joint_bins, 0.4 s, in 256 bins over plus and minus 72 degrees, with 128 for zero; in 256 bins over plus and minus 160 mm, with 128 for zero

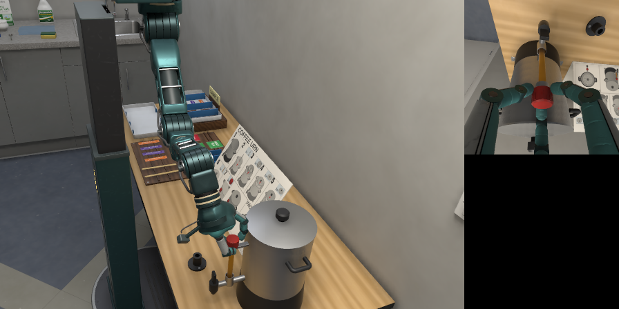R joints 96 43 66 10 -77 -153, 104 -568 1018, 45 6 -89, 36 90 24, 32, tips 0 -23 152, 21 12 153, -22 13 153. Torso joints 778. Base. Camera -227 -1228 1734, 37 77 -52, 92 -39 6

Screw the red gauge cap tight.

114 115 152 74 105 218 51 128 125 130 133 130 131 123 130 130 128 128 128 128
